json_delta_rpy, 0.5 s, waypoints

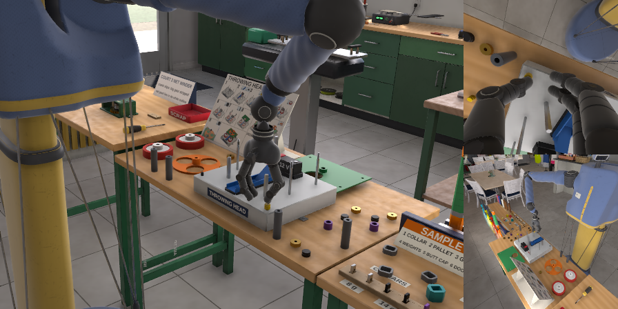R 409 -407 862, 0 0 -100, -39 92 0, 30, tips 0 -27 177, 15 26 178, -15 25 178. Base. Camera -515 -1518 1548, 55 75 -36, 81 -58 3

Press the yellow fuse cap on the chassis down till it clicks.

{"arm": {"position": {"x": -1.2, "y": 0.5, "z": -22.8}, "rotation": {"roll": 0.1, "pitch": 0.1, "yaw": 0.0}, "thumb": {"thumb_x": 0.0, "thumb_y": -0.5, "thumb_z": 0.4}, "index": {"index_x": 0.0, "index_y": 0.3, "index_z": 0.0}, "middle": {"middle_x": 0.0, "middle_y": -0.1, "middle_z": 0.0}}, "base": {"forward": 0.1, "left": 0.0, "turn_left": 0.0}}
